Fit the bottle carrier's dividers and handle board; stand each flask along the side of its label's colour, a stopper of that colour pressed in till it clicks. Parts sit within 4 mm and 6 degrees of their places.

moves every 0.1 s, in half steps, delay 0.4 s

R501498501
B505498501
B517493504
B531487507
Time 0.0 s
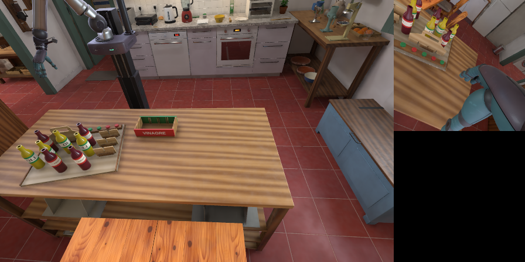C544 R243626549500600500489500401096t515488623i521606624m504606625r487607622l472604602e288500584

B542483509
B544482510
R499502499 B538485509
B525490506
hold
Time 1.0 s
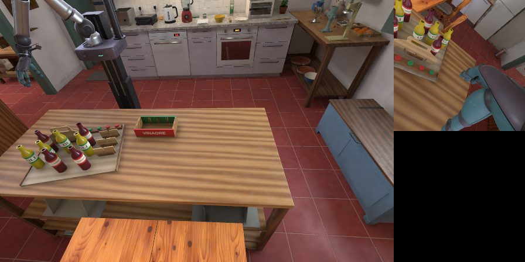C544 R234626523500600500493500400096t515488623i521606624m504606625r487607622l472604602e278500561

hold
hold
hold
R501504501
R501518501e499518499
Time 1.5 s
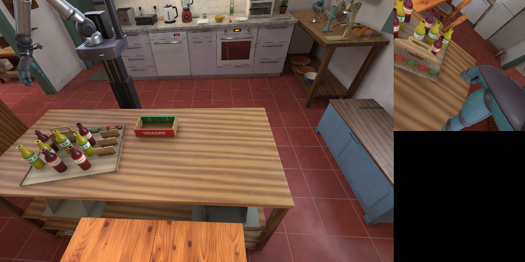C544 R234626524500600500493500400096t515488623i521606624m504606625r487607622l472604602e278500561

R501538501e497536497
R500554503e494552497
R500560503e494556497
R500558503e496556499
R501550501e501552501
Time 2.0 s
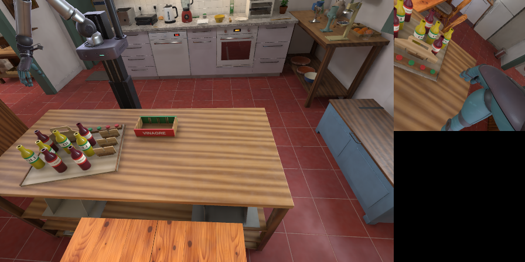C544 R234628524500600500493500400096t515488623i521606624m504606625r487607622l472604602e278501561

R501534501e510542507
hold
hold
hold
hold
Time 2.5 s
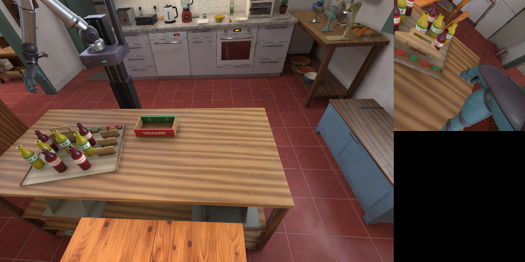C544 R234640524500600500493500400096t515488623i521606624m504606625r487607622l472604602e277512560

hold
Rr500499500
Ri501500500m501500500r500482501l500495503
Ri502500500r501452490l503467506
Rm502500500r502437461l507440489
Ri502500500r502455449l507442460
Rl502470454
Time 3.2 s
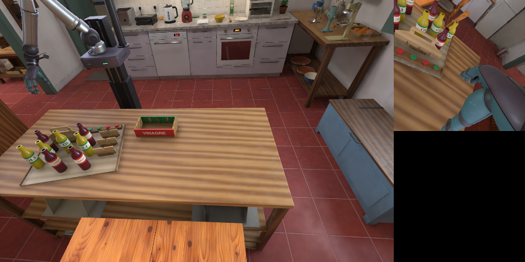C544 R234641524500600500493500400096t515488623i521606624m504606625r487606622l472604602e278515561

Rr501498480l501494469
Rl501501491
Rt500504501i500494501m500495500r500500495l501500496
R504488501t500512501i500485501m500488500
R510478498t500511501i500486501m500488500
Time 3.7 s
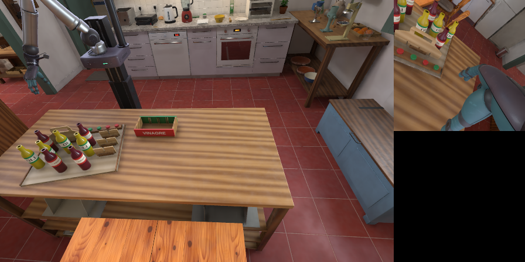C544 R234641524500600500493500400096t515488623i524605624m506606625r490540572l478538566e278515561

R527472489t500513500i500489500m500488500
R549474477500498500500t500512500i500489500m500488500
R575484464499496499500t500513500i500489500m500488500
R596496453497496500500t500513500i500489500m500488500
R612512446497494500500t500511500i500488500m500488500
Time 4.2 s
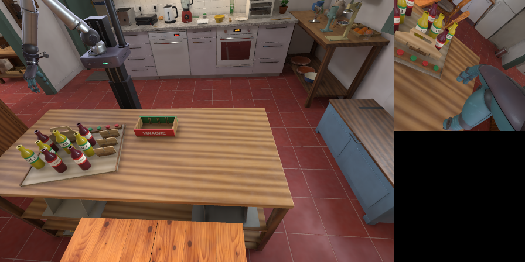C544 R235639524500600500493500400079t515499624i524591626m506595625r490540566l479539560e280514562

R617524443497494500500t500510500i500488500m500488500
R619534444497492500500t500509500i500487500m500488500
R616542444497492500500t500509500i500494500m500489500
R614548446496492499500t500510500i500495500m500495500
R613554444496492499500t500503500m500496500
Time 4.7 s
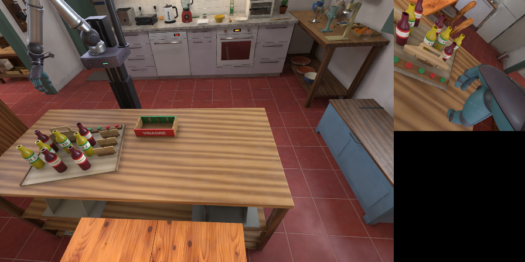C544 R252637515500600499496499400042t515517624i524574626m506576625r490540566l479539560e288510564

R612556446496492499500t500504500
R610558444496492502500t500506499i499496499m500495499l500500499
R609560446496494502500t500502500i500500499m500499500l500500499
R609560446494494500500l501500500
R609560446494494500500i500502500l500500501
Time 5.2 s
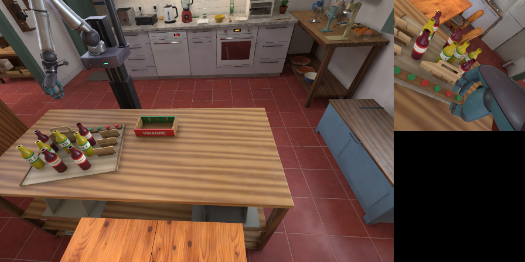C544 R276647503501600497502497400020t515528625i524563626m506564626r490540566l479539560e292513555

R607560444496492499500
R607562444497492500500
R607562444497492500500
R607562444494494500500l501500500e593568445
R607562444494494500500e593568453
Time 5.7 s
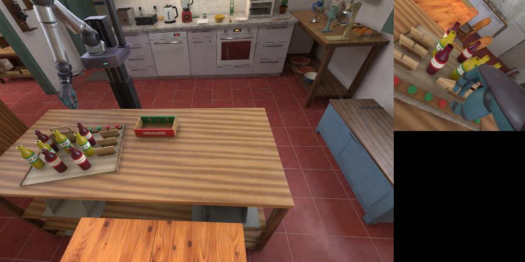C544 R299660490501600494507494400017t515531624i524563625m506562625r490540566l479539560e303523536

R606562446496494499500e591570459
R603562446497494500500e584570466
R592562449497496500500
R578560458
R553552473
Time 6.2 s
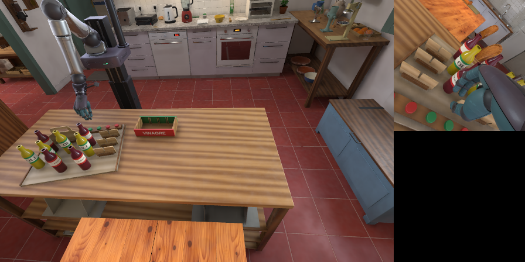C544 R322673478501600492512492401017t515531624i523563625m506562625r490540566l479539560e320536523

R531544485499498499500
R511528494
hold
hold
hold
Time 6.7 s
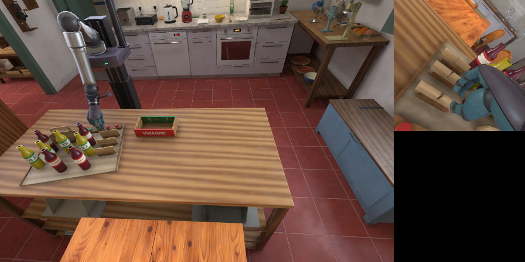C544 R339686469501600491515491402017t515531624i523563625m506562625r490540566l479539560e335550517

hold
hold
hold
R496498504
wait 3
R497510500
R497524497500502500500t500505500i500496500m500495500
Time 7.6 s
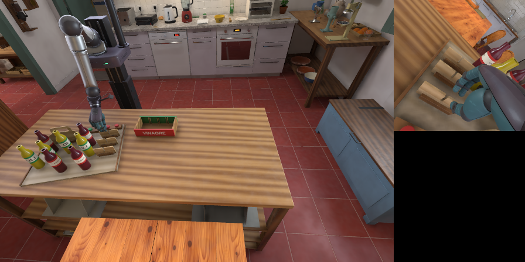C544 R340689468502600490515490402017t515531624i523563625m506562625r490540566l479539560e336554516

R496536499
R497538500t500505500i500496500m500494500
R499532501t500505500i500496500m500494500
R499524501t500505500i500496500m500495500
Rt500505500i500496500m500494500
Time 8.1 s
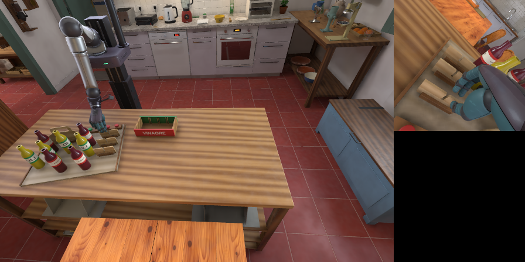C544 R340691468501600490515490402013t515533625i523561625m506560626r490540566l479539560e336555515

Rt500500499i500495500m500499499
Rt500499499i500495500
Rt500504499i500498500m500497498
Rt502525491i498492496m499488495r500500499l500500498
Rt506543478i496484491m498480489r500500497l500500497
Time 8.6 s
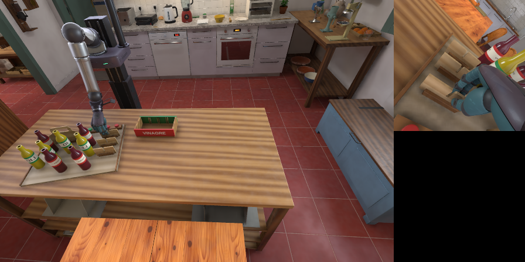C544 R340697468501600490515490402002t515537625i523556625m506554627r490540566l479539560e337561513

Rt509551464i494476485m497473482l501500497
R497496503t508549465m497473481r500500497l501501497
R500482503i493476486r500500497
R503464503t508548466l500500498
R513442504500498500500i494475486r500500497l500500498
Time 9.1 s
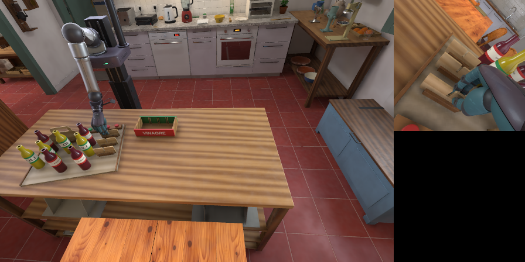C544 R340697468501600490515490402000t515540624i525554625m506553626r490540564l479539558e337561513

R528426505500494500500
R557422507501484499500m497472481r500501497l500501498
R585426509500474497500
R605438511501462496500
R615450512501456496500r500501498l500501498
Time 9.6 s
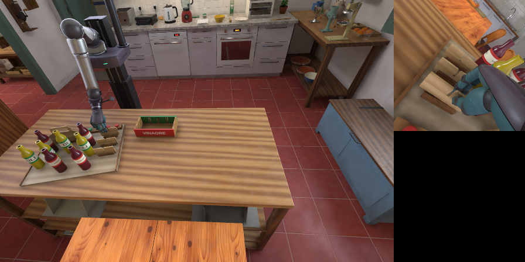C544 R341691468501600490515490402000t515541624i523554625m507553626r490540560l479540554e337557515

R614460511503452497500
R609466509503450497500
R605472511501450496500m497472480r500502499
R601476510501450496500
R599480511501450496500
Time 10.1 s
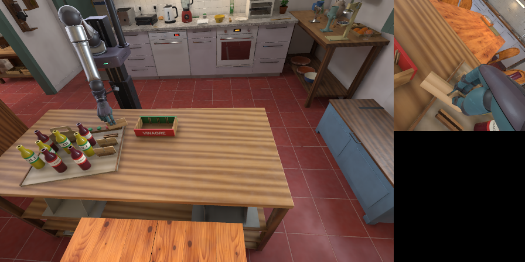C544 R360677470505600492537491407000t515541624i524554625m506553626r490541557l478541552e338545521

R598482510501450496500
R597486511501450496500
R596488508501450496500
R598494510501450496500
R601496507500452494500
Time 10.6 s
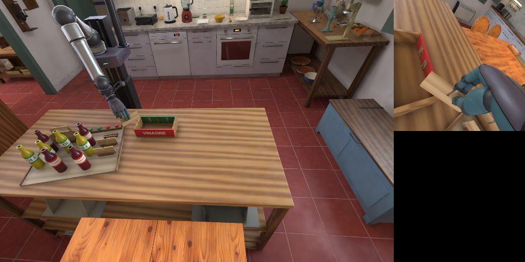C544 R383673472509600496567491426000t516541624i524554625m507553626r490543556l478541551e331544520

R602498505501452493500
R606500504501452493500
R611506505503452494500
R616514508503454494500
R609524512501462496500
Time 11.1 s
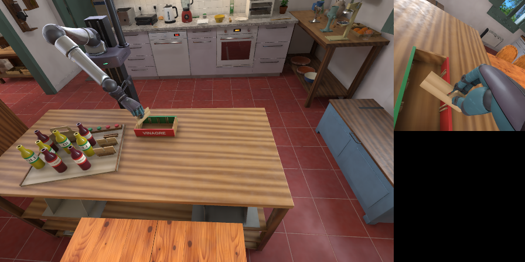C544 R405672474511599501589490456000t516541624i524554625m507553626r490543556l478541551e314560510

R592530513501470496500t507547467m497472479e582598512
R561532511500482497500e563572512
R534532507e539550512
R513522504
R504512504
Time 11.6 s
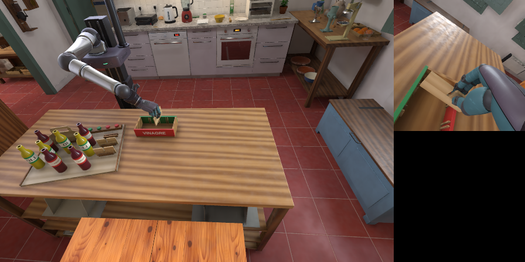C544 R428675475513599507598488486000t516541624i524554625m507553626r490543556l478541551e316594505

hold
hold
hold
R497498503500498500500
R497500503499492501500
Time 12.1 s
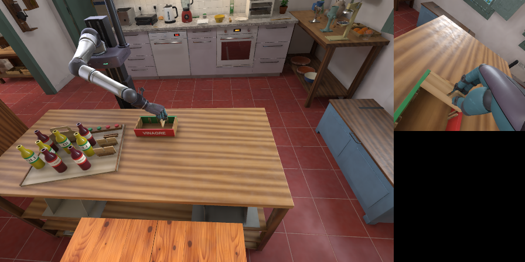C544 R434680476513599508599487491000t515541624i524554625m506553626r490543556l478541551e324604507

R496502502499486501500
R496504502
R497506503
R497508503
R499510501500498500500
R499510501
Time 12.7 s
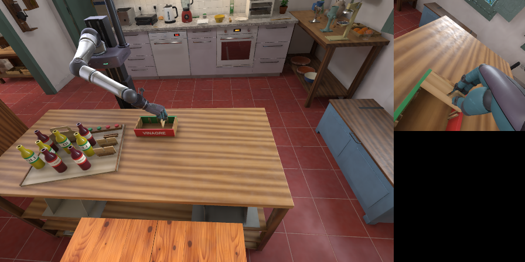C544 R434681476513599508599488495000t515541624i524554625m506553626r490543556l478541551e325605507

R499508501
R497504500
R497502497
R499502499494500500500
R499502501492500500500
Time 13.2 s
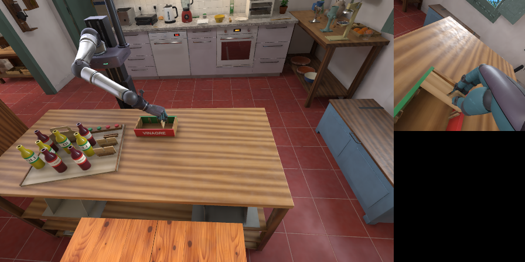C544 R434683476512599508599488498000t515541624i524554625m506553626r490543556l478541551e326608508

R499502504492500500500t507547468m497471478
R497504506492500500500
R499506507492500500500
R497508509493500502500
R499510507494500500500
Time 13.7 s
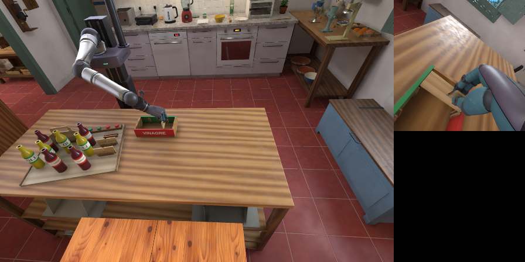C544 R434684475512599506599488499000t515541624i524554625m506553626r490543556l478541551e326608508

R497512506
R499512504
R499512504
R499512504
R499512504
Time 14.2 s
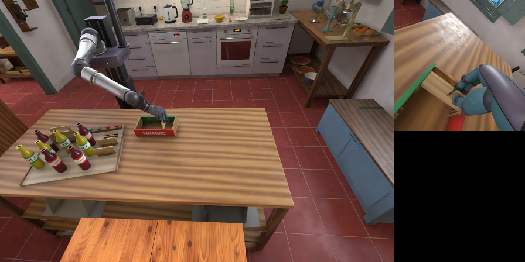C544 R434686476511599501599489499000t515541624i524554625m506553626r490543556l478541551e326607508

R499512501
R499510501
R499510501
R497512503
R497512503
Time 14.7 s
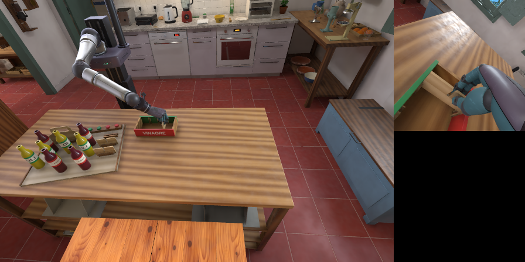C544 R434689477512599500599488499000t515541624i524554625m506553626r490543556l478541551e326609508

R497512503
R499512501
R499512501
R499512501
R497512503
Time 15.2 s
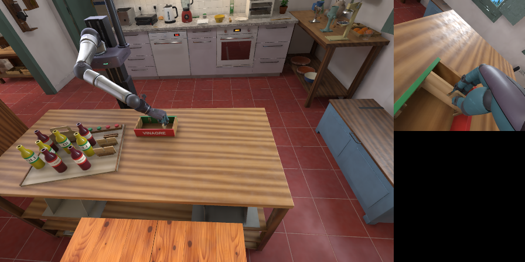C544 R434692476512599500599488499000t515541624i524554625m506553625r490543556l478541551e327611509

R497512503
R497512503
R499512501
R499510501
R499506501t507546469m497471477
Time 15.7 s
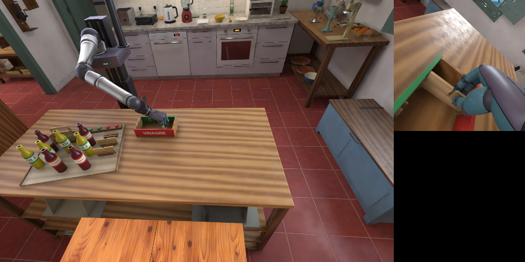C544 R434695476512599500599488499000t515541624i524554625m506553625r490543556l478541551e327613509

hold
hold
Rt504537479i496481490m498477484
Rt501514495i499493497m499491495
R497498503t500499500i500501500m500501500
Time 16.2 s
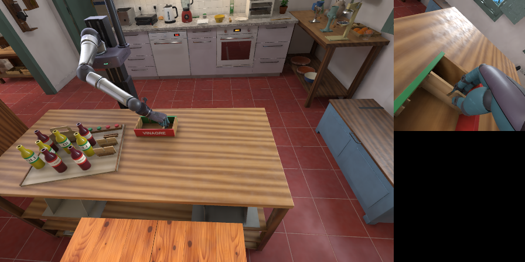C544 R434697476512599500599488499000t515541624i524554625m506553625r490543556l478541551e328615510

Rt500497500i501503500m500503500
Rt500496499i500505500m500505500
R499496501t500493500i500508500m500507500r500498504l500500503
R499482501t500494500i500506500r500499504l500499503
R497464503t500495500i500503500m500505500r500498507l501498506
R492440500t500498500l501499503e478462488
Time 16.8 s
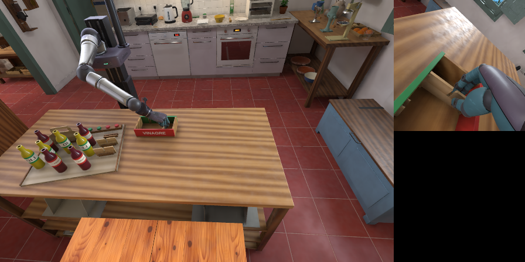C544 R434697476512599500599488499004t515537624i524557625m506556626r490543556l478541551e328615510

R480420498500502500500r500500504l500500503e467446483
R457414490500510500500r500500502l500500502e446432479
R433418484499520501500r500500502e429414480
R407434479500532500500
R393450476500540500500r500499502l500500501
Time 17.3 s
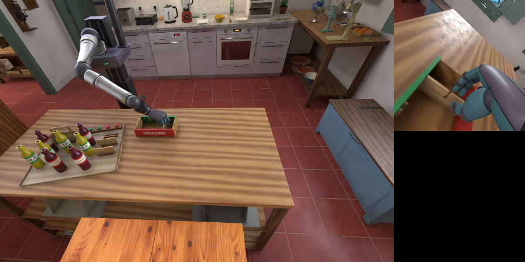C544 R434691476512599500599488499017t515531624i524563625m506563626r490541563l479540556e327611509

R389468475501546501500
R393480474501548501500
R397490475501548501500l501499501
R402496476501548501500
R404500476501548501500
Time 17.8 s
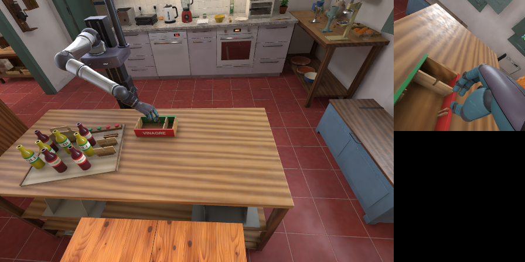C544 R418677472511599498597488480017t515531624i524563625m506563626r490540566l478540559e312593505

R404502473500550500500
R404504470500550500500
R404504468499550501500
R403508469499550501500
R404510470499548501500
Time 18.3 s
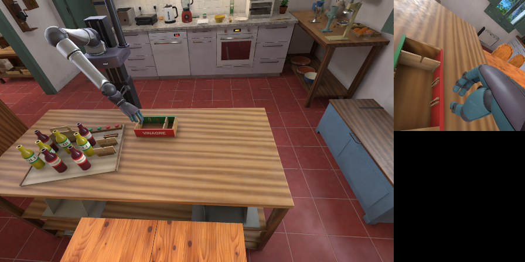C544 R398676467509599495585490448017t515531624i524563625m506563626r490540566l479539560e316563509

R404512470499548501500
R403514472499548501500
R400514472499548501500
R396516473500548503500
R390516474500548503500
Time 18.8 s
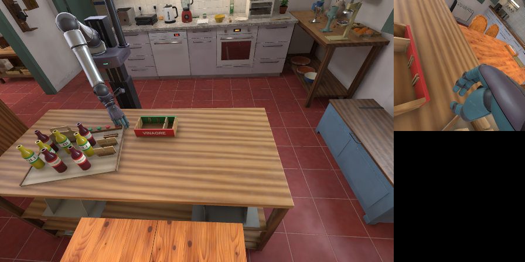C544 R378678460507599493561490422017t515531624i524563625m506563626r490540566l479539560e333551517

R389518472499546501500
R397522475499540501500
R410526479499530501500
R439530486
R463530493500508500500
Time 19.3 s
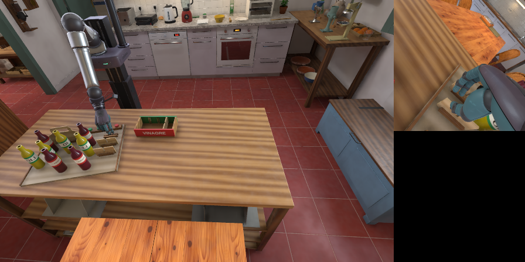C544 R357682453503600491531490405017t515531624i524563625m506563626r490540566l479539560e339552518

R483522498
hold
hold
hold
hold
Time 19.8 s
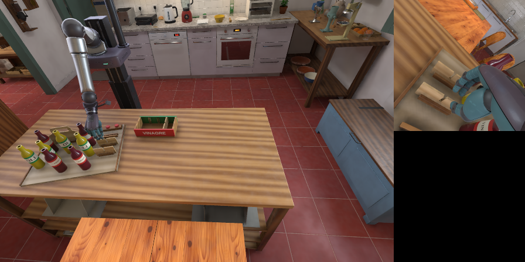C544 R342688449501600490515490402017t515531624i524563625m506563626r490540566l479539560e338557515

R500512503
R500526503t500504500i500496500m500495500
R500536503
R500538503t500504500i500496500m500494500
R500532503t500504500i500496500m500494499
R499522501500500500500t500504500i500496500m500494500
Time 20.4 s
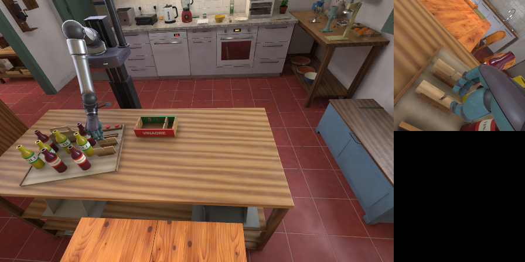C544 R342690449501599490515490402017t515531624i524563625m506563626r490540566l479539560e338559514

R497512503t500504500i500495500m500495500
Rt499500500i500495500m501500500
Rt500499500i500495500m500501499
Rt501511496i499496498m500494497r500501499
R499500501t504531486i497487494m498484492r500500497l500500498
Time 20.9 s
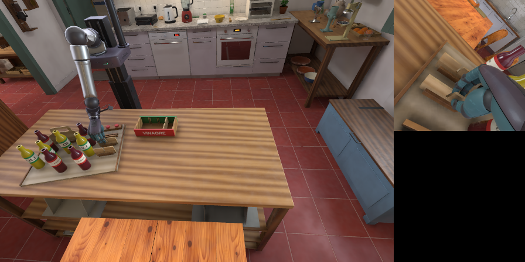C544 R342696449501600490515490402004t515536624i524556625m506554626r490540566l479539560e339565512

Rt507546471i495479488m498477486
Rt508548467i494476486m496476484r500500497l501500497
R499496501m495475484r500500497l501501497
R499482501m496475483
R500464503i495475486r500500497l500500498
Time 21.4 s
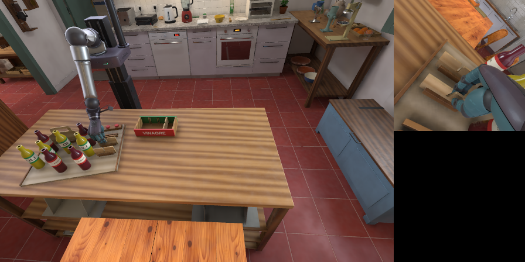C544 R342697449501600490515490402000t516538624i524553625m509552625r491540565l479539559e339566512

R510442507500498500500r499500497l500500498
R524426512500494500500
R550418520501484499500m497474483r500501497l500501498
R574422526501472499500
R590432530501460496500e479442522
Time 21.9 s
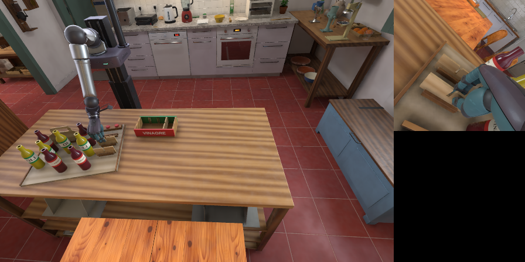C544 R342694449501600490515490402000t515540623i523553625m507553625r491540561l479539555e339564513

R593446533501454496500r499501499l500501498e466456512
R590456533501452496500e453470503
R587464533501452496500
R583470531501450496500m497475482r500501499
R580474532501450496500
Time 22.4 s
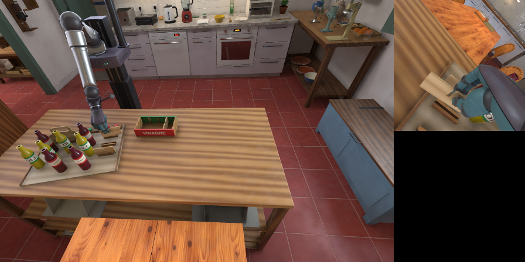C544 R356679454504600491531490406000t515540623i523553625m506552625r491541557l479540552e338550518

R576480533501450496500
R575484535501452496500
R575490535503452494500
R577494534503452494500
R576494530501452496500
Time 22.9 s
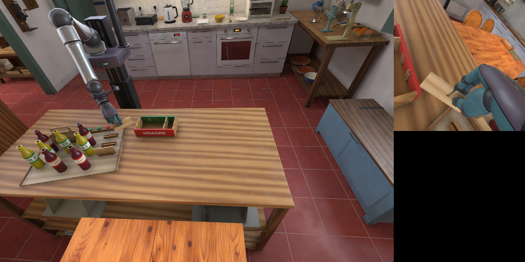C544 R374672460509599495562491422000t515540623i523553625m507552625r490542556l478541551e327546518

R576494525500452494500
R579496525500452494500
R583502529501452493500
R592508534501452493500
R594516537501454493500
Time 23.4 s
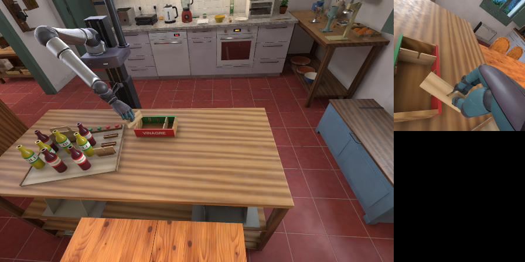C544 R391672468511599500585491449000t515540623i523553625m507552625r490542556l478541551e303562510

R590524535501460496500t508546468i495476486m497474481r500501499l500501500
R580530532501468496500
R557534524500480497500
R533534515
R513522507
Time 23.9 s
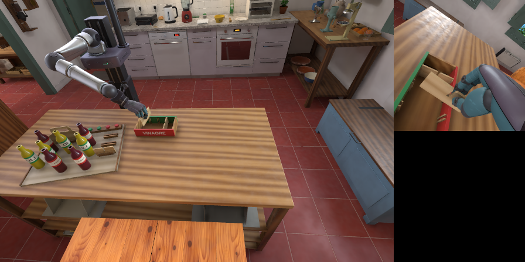C544 R409674474514599505597487480000t515540623i523553625m507552625r490542556l478541551e297594506

hold
hold
R497500503
hold
hold
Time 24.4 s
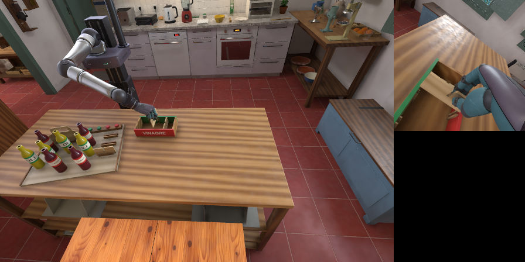C544 R419680477514599507599486491000t515540623i523553625m506552625r490543556l478542551e307604506

R499500501499496501500
R500502503499490504500
R501504501500488506500
R500506503
R499508501
R499508504500498500500
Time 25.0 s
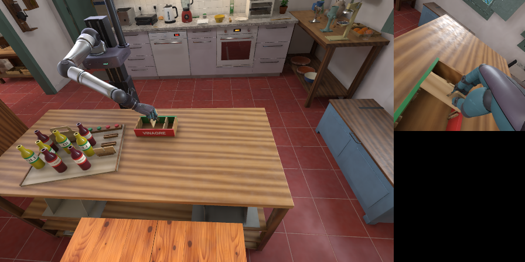C544 R419681477514599507599487492000t515540623i523553625m506552625r490543556l478542551e308605506

R499510501
R499508501t508546469e502516504
R497506500
R497504497
R497504497497500500500
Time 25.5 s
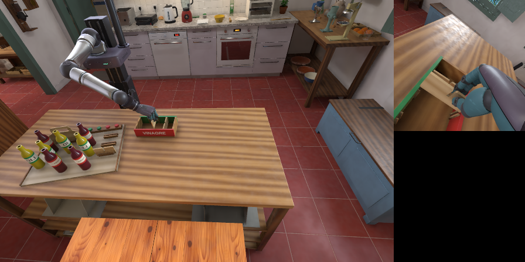C544 R419683477511599508599489497000t515540623i523553625m506552625r490543556l478542551e310606507

R499502501493500502500
R499502504492500500500
R497502506492500500500
R497506506492500500500
R499506507492500500500m497473480
